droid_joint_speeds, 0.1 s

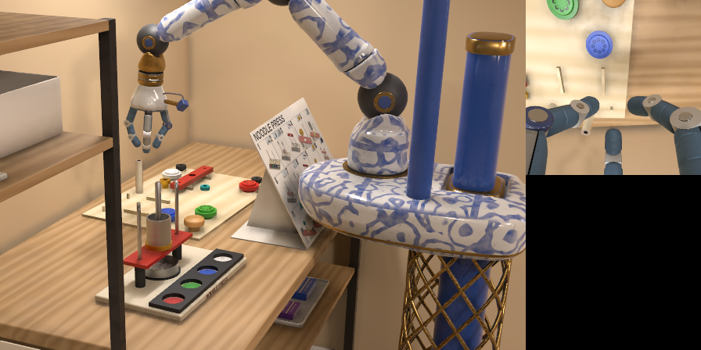R joints -17 38 -5 84 2 53 -44, 597 121 209, 9 -1 -100, 55 84 4, 33, tips 0 -25 147, 21 12 147, -21 12 146. Torso joints 592. Base. Camera -262 1713 725, 32 -90 -31, -94 -34 3

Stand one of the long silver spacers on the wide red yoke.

[0.40, 0.36, 0.03, -0.42, 0.04, 0.05, -0.38, 0.77, 0.000, 0.000, 0.000, 0.000, 0.000, 0.000, 0.000, 0.000, 0.000, 0.000, 0.000, 0.000, 0.00]
